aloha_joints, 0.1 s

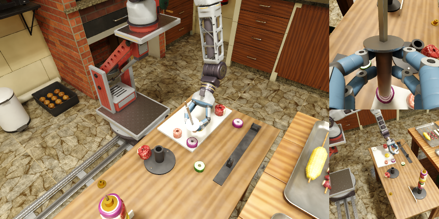R joints 14 67 99 76 -51 67, 750 -330 171, 15 -81 -57, -97 -24 8, 17, tips 19 -17 146, 18 16 146, -18 17 146, -18 -17 146. Torso joints 555. Base. Camera 1068 -861 826, -49 55 -68, 77 63 -4
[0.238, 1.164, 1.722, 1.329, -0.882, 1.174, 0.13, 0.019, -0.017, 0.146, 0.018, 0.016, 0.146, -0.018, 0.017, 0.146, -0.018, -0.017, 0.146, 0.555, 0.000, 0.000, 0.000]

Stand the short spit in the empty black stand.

[0.276, 1.204, 1.769, 1.161, -1.052, 1.289, 0.02, 0.019, 0.010, 0.132, 0.018, -0.023, 0.121, -0.018, -0.022, 0.123, -0.018, 0.023, 0.123, 0.555, 0.000, 0.000, 0.000]
